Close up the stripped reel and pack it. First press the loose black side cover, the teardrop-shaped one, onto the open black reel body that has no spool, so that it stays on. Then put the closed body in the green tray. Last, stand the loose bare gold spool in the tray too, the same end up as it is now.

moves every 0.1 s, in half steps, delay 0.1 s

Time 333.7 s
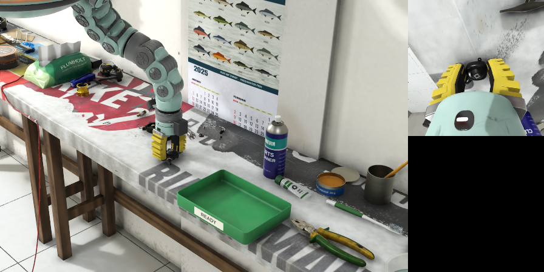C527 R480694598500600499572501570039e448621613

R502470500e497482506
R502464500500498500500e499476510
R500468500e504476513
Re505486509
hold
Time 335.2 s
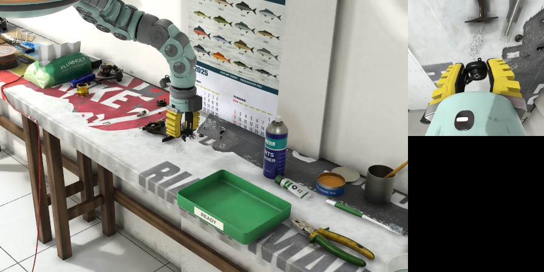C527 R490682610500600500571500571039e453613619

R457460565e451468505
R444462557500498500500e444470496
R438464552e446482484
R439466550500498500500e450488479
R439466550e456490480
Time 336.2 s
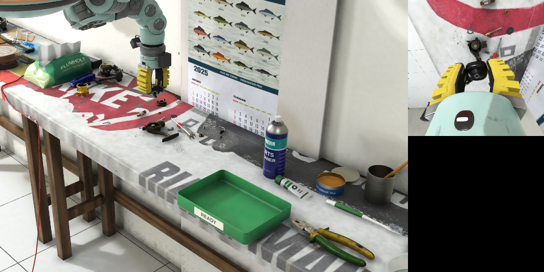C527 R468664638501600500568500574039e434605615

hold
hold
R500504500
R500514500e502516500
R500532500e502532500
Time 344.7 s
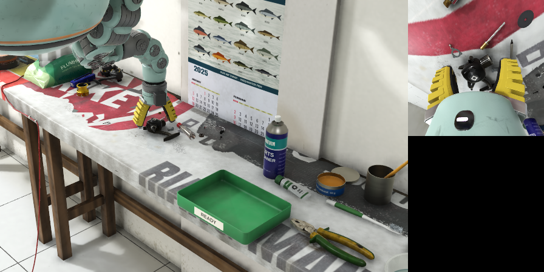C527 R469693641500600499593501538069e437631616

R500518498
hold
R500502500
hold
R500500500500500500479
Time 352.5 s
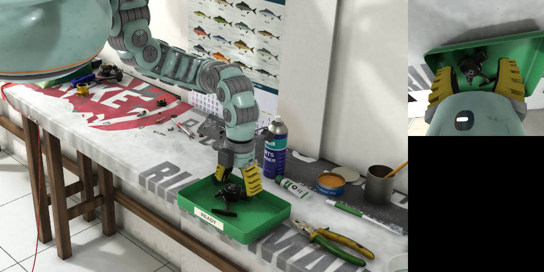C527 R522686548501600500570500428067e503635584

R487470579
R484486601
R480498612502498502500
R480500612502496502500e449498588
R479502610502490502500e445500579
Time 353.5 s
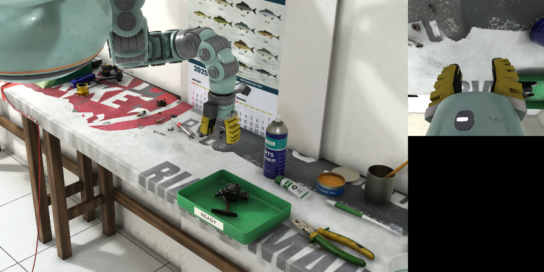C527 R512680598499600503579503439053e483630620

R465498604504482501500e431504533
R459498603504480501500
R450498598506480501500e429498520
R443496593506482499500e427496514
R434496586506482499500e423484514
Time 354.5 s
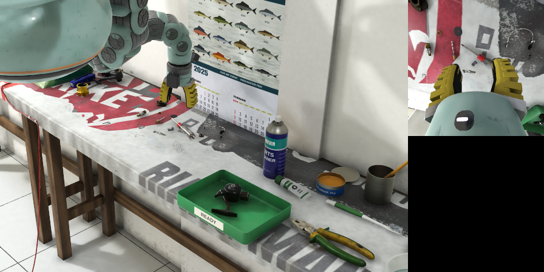C527 R483678646498599512595506468053e446628630

R419494576506482501500e456502498
R417492571504480499500e456496500
R414490567504480499500e460498500
R412488566506482499500e462496501
R410490564506482499500e465498503
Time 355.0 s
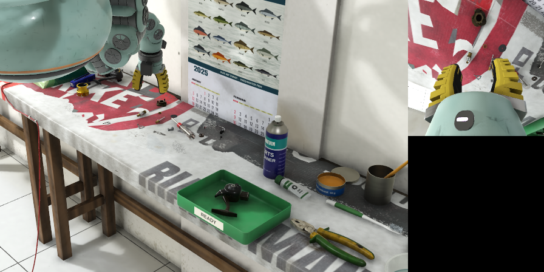C527 R462676665497599515599505485053e434629629

R409488560508482499500e469498506
R407488560506482499500e470494510
R409488560506482499500e476496515
R409486562506482499500e481494524
R409488560506482499500
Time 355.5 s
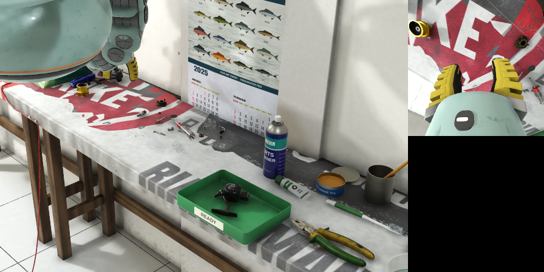C527 R438673680496598519600504501053e426628632

R409486562508482499500
R411488560508482497500
R413486559508482497500e497484548
R420488553506484499500e503486553
R437490544504488501500e507480551
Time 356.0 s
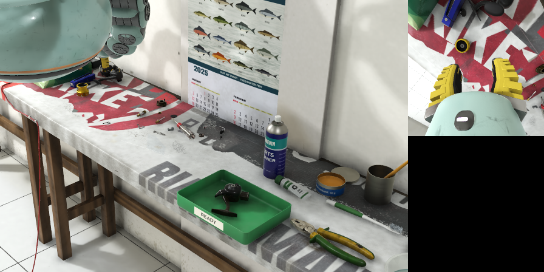C527 R414670695496597523599501516053e424624641

R455494532504490501500e508476542
R477496517
R493498507502498500500
hold
hold
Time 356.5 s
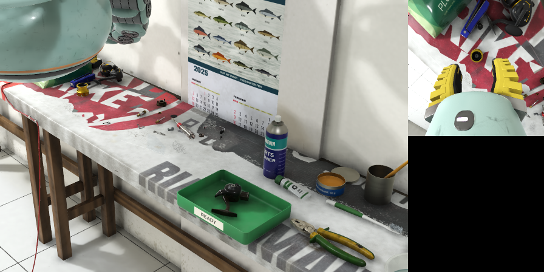C527 R406669701495597525598500522053e425620650

hold
hold
R500504500
R500518500e500518500
R500536500e500536500
R500548498e502548500
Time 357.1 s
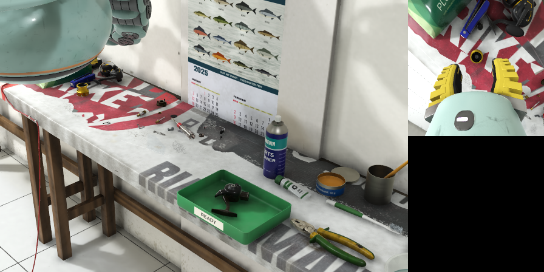C527 R406671701495597525598500522053e425621650

R500550500e500548500
R502546502e502544500
R500534500e500538500
Re498522500
hold
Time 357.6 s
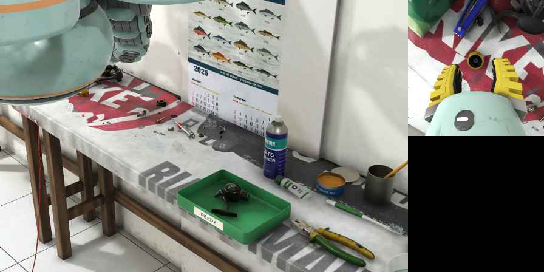C527 R406682701495597525598500522053e425633650

hold
hold
R500502500
hold
R499510506
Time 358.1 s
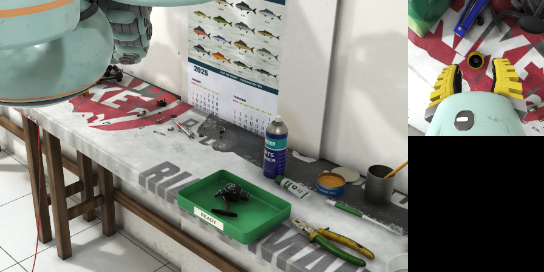C527 R406682701495597525598500522053e425634650

R497520508
R499526510
R499526510
R499534506
R500542502
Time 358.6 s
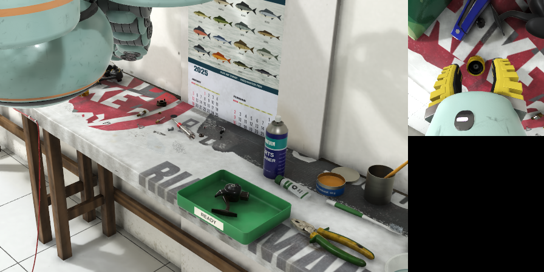C527 R406688703495597525598500522053e427634653

R500540498
R498528498
R500512500
hold
hold
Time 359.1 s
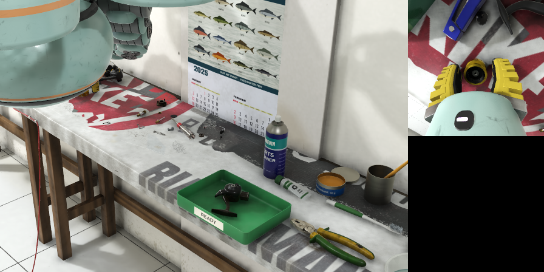C527 R406695703495597525598500522053e428637654

R500500500500500500475
hold
hold
hold
hold
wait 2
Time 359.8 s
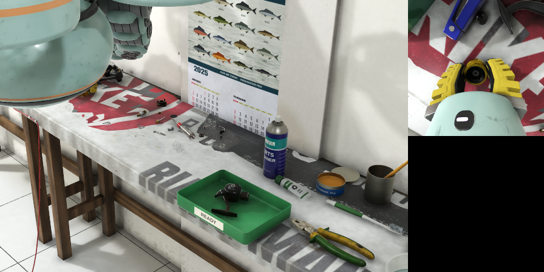C527 R406695703495597525598500522035e428637654

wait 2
R502502500500500500494
R502498500
R500494500
R500492502
hold
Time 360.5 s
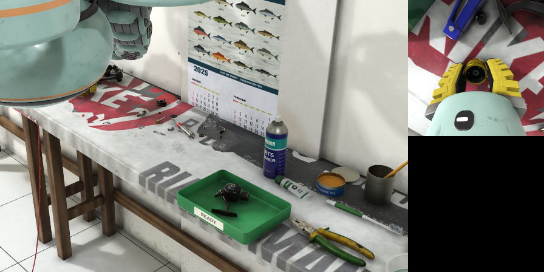C527 R406694703495597525598500522034e428637654

hold
hold
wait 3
R500496500e500496498
R500482500e500482498
R500464500e500466498
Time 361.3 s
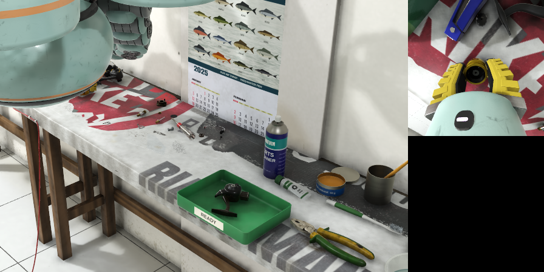C527 R406693703495597525598500522034e428636654

R500452500e500458498
R500454500e498460498
R498458500e498460498
R498468500e500462500
R500484500e502474502
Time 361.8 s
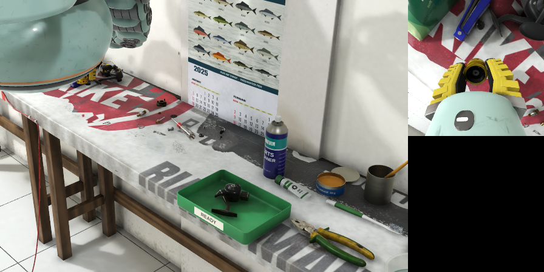C527 R406683703495597525598500522034e427627654

hold
hold
hold
hold
R518498490500506502500
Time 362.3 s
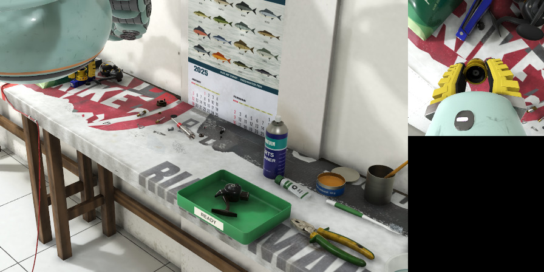C527 R406681703495597525598500522034e428624654

R536498477498514502500
R556502461495520503500e500530443
R565500457495524503500
R575500452494528503500
R578502448492530501500e492508453
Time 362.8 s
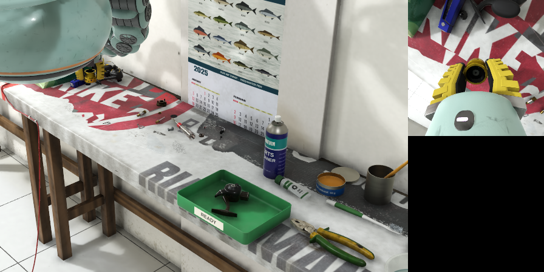C527 R416680697495597524599503510034e427629644

R582502447492530501500
R589502444492532501500
R593502438492534501500
R596502437492534501500
R594502436494534501500e517506476
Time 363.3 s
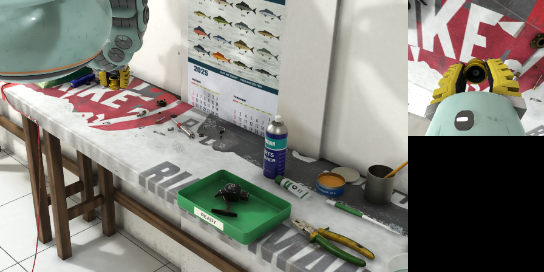C527 R438681682498598519598505482034e428632633

R593502438494536501500e521502483
R595502439494536501500e526504485
R597500439494536499500e529500494
R596500437494534499500e533498498
R594500436494536499500e538502499
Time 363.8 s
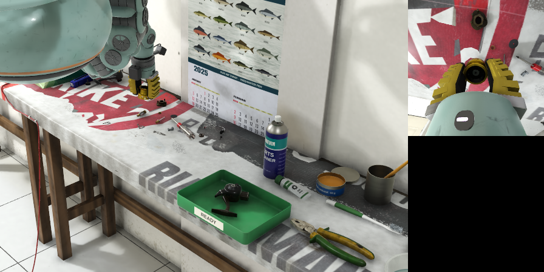C527 R462681666502599514588505452034e434633628

R592500434494534499500e540500502
R591500430494536499500e542498504
R587500425494536499500e546504500
R583500425494534497500e550498505
R585500425496534497500e554496505
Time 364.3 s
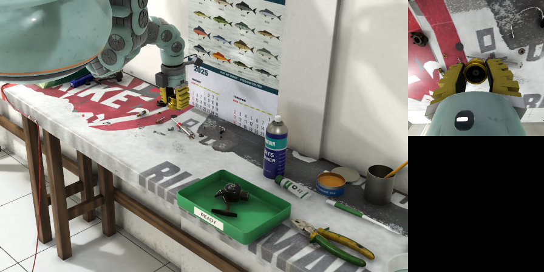C527 R485681648505600508568503427034e444633628

R583500425496536497500e562504503
R578500420496536497500e565504499
R571500413496534497500e561496496
R563500408497534495500e560500490
R554500401497536495500e557508480
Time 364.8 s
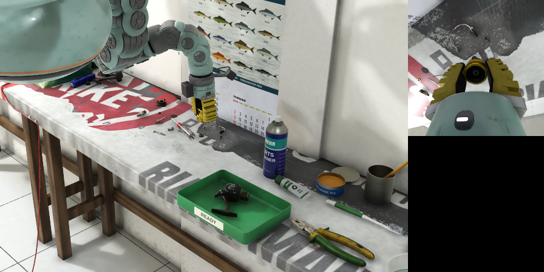C527 R505682627509600503543499410034e460633629

R545500397497536495500e556506475
R541498395497534495500e558496476
R535498394499534496500e559498470
R525500390499536496500e554506461
R516500387499536496500e549510454
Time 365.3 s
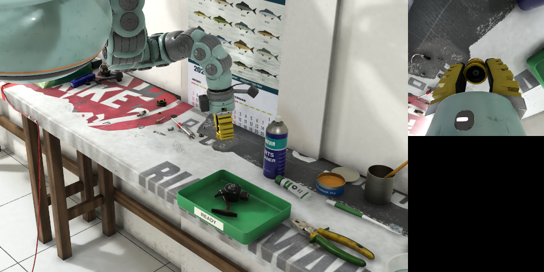C527 R517681601513599498513496401034e475634622

R513500389499534494500e549504452
R515498389499534494500e554498447
R515498389499536494500e556492443
R520498388499536492500e555494435
R522498386499534492500e553498425
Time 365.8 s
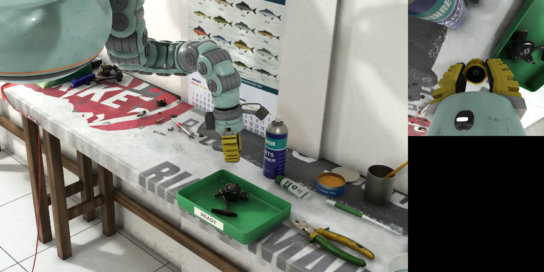C527 R521682572516599493481496402034e489634609

R524496386499534492500
R526496388499534492500
R523496392499534490500
R520498398499532490500
R521504410501526492500
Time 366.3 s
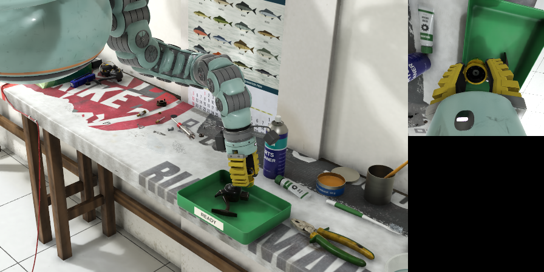C527 R527681543519597487453498412034e501634588

R518518426501516496500
R511532447
R506542471
R503542490
R502534498
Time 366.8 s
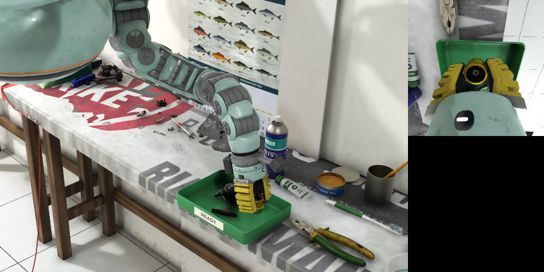C527 R530688526520597485442500419034e502637571

R502524502
R502516500
R502510500
hold
hold
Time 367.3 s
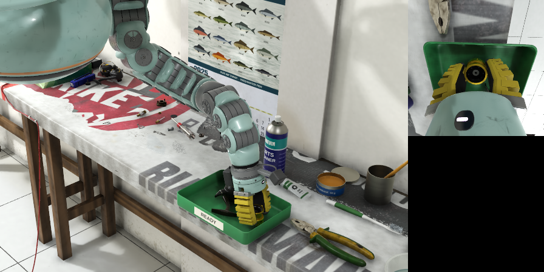C527 R530694526520597485442500419034e500640570

R500500502500500500518
hold
hold
hold
hold
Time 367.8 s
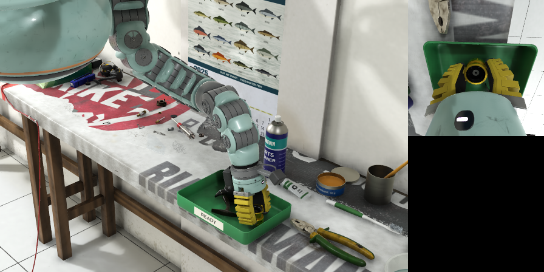C527 R530694526520597485442500419037e500640570

hold
hold
hold
R500496500
R500486498
R502470498
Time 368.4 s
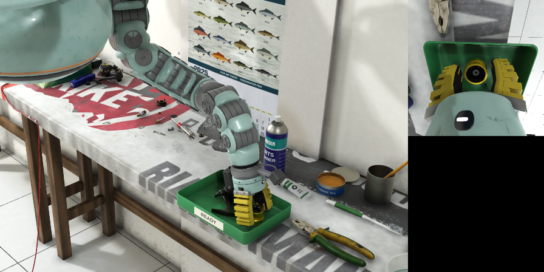C527 R530694526520597485442500419051e500640570

R502448498
R500432500
R498422500
R498422500e520456501
R500432500e522452501
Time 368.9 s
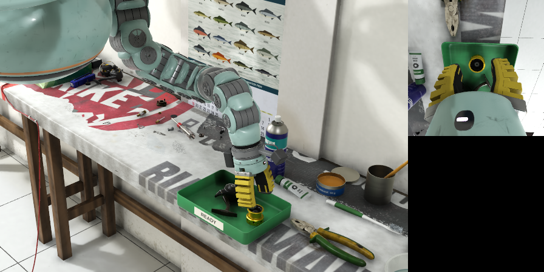C527 R530679526521597485442500419051e503634571

R500450498e516460500
R500474500
hold
hold
hold
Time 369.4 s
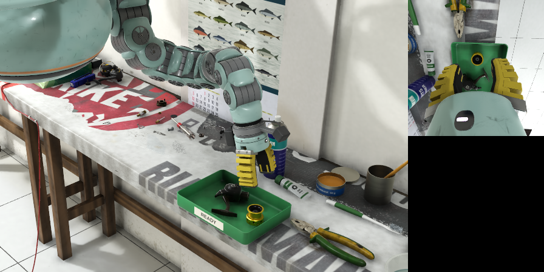C527 R531669526521597485442500419051e506627572

hold
hold
hold
hold
hold
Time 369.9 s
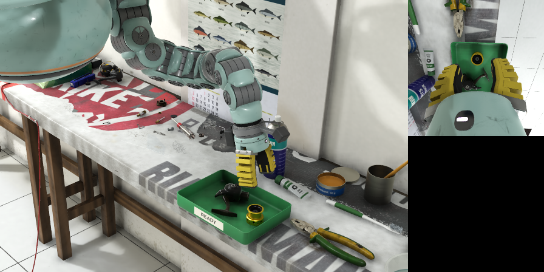C527 R531669526521597485442500419051e506627572

hold
hold
hold
hold
hold
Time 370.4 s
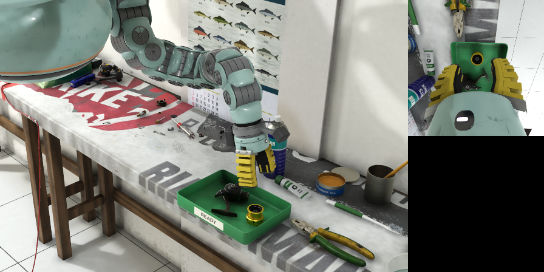C527 R531669526521597485442500419051e506627572

done
